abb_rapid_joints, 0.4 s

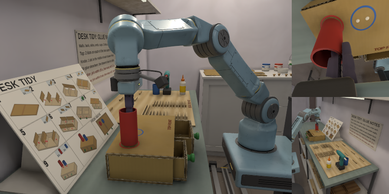R joints -35 41 16 53 -44 105 14, 520 413 1024, 0 0 -100, 0 -100 0, 3. Torso joints 405. Base. Camera 378 915 1205, 18 -95 -26, -98 -18 -3
MoveAbsJ [-34.9,41.3,16.0,53.1,-43.7,105.3,14.4], vmax, fine, tool0;
g_MoveTo 3.3;
Set_torso [405.1];
Set_base [0.0,0.0,0.0];

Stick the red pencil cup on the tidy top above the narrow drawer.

MoveAbsJ [-34.7,41.3,16.2,54.3,-43.0,103.7,15.4], vmax, fine, tool0;
g_MoveTo 0.0;
Set_base [0.0,-0.1,0.0];
